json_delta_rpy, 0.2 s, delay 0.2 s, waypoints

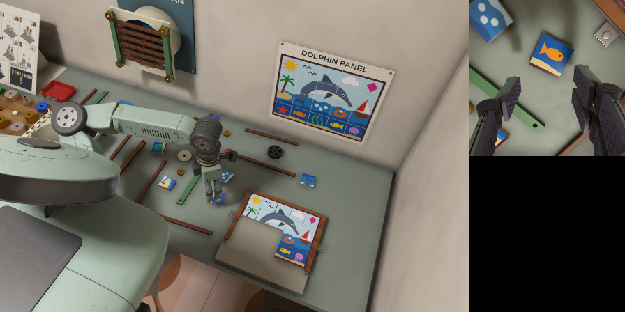R 548 -98 71, 7 -1 -100, -75 -66 -5, 54. Base. Camera -91 -403 1040, 61 23 -76, 39 -92 4

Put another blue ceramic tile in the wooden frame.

{"arm": {"position": {"x": 3.5, "y": 65.6, "z": 0.1}, "rotation": {"roll": 0.2, "pitch": 3.5, "yaw": 19.5}}, "base": {"forward": 0.3, "left": -0.1, "turn_left": 0.0}}
